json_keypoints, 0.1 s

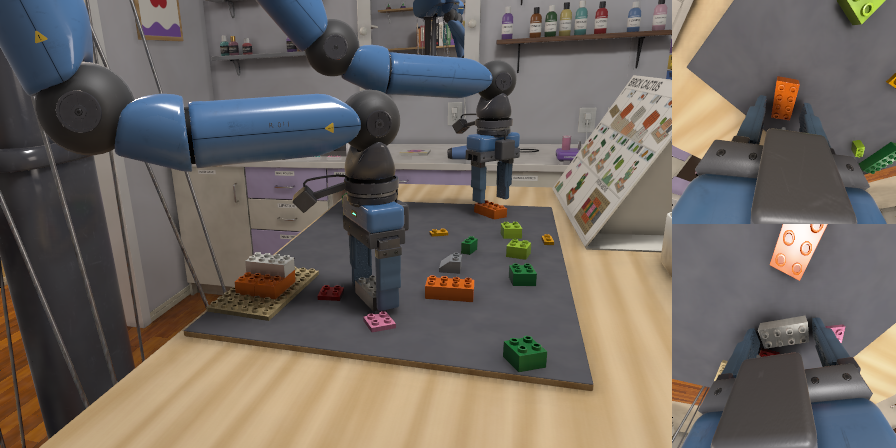R 406 9 28, 0 0 -100, 62 -79 0, 77. L 537 451 52, 0 0 -100, -75 -66 0, 49. Base. Camera 576 -623 321, -32 90 -29, 95 32 -5
{"right": {"points": [405.8, 8.5, 148.1, 375.8, 46.9, 28.1, 435.7, -29.9, 28.1]}, "left": {"points": [537.2, 450.7, 172.1, 511.0, 427.9, 52.1, 563.4, 473.6, 52.1]}, "base": [0.0, 0.0, 0.000]}

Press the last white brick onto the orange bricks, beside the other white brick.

{"right": {"points": [406.2, 8.5, 148.2, 388.6, 31.2, 28.2, 423.9, -14.1, 28.2]}, "left": {"points": [537.1, 450.7, 172.2, 511.0, 427.9, 52.2, 563.3, 473.5, 52.2]}, "base": [0.1, -0.1, 0.000]}
